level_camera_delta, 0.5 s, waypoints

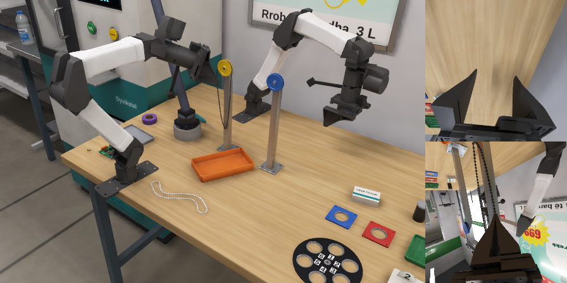R 6 480 1072, 92 38 12, -15 4 99, 1. L 393 625 1097, 0 100 2, 69 -1 72, 75. Camera 731, 0 54 84, 100 1 0

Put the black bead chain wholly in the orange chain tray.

R475431487502497497499
